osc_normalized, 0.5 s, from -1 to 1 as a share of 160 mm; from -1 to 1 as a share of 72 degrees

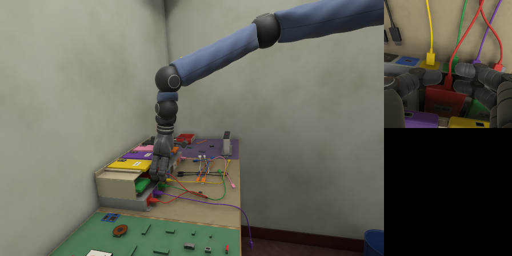R 936 -11 861, 17 3 -99, -37 93 -4, 19, tips 0 -21 159, 15 20 160, -15 20 160. Base. Camera 495 499 1200, 49 -84 -23, -87 -49 -5

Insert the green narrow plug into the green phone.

[-0.281, -0.165, 0.210, 0.004, 0.003, -0.077, 0.76, 0.000, 0.000, 0.000, 0.000, 0.000, 0.000, 0.000, 0.000, 0.000, 0.000, 0.000, 0.000]
